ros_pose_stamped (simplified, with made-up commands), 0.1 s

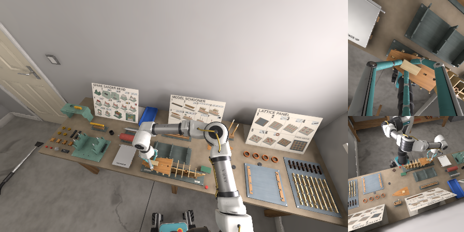R 463 123 113, 0 -3 -100, -27 -96 3, 30, tips 0 -19 199, 18 11 199, -19 12 199. Camera 112 -8 1029, 62 -4 -78, -6 -100 0
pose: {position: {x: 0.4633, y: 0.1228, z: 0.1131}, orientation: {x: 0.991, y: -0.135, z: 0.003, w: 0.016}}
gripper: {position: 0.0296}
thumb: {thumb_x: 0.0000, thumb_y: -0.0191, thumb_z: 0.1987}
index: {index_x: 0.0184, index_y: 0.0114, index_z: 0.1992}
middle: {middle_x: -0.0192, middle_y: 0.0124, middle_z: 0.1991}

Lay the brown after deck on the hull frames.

pose: {position: {x: 0.4619, y: 0.1230, z: 0.1122}, orientation: {x: 0.989, y: -0.149, z: 0.002, w: 0.016}}
gripper: {position: 0.0141}
thumb: {thumb_x: 0.0000, thumb_y: -0.0161, thumb_z: 0.1984}
index: {index_x: 0.0013, index_y: 0.0067, index_z: 0.1941}
middle: {middle_x: -0.0034, middle_y: 0.0076, middle_z: 0.1941}
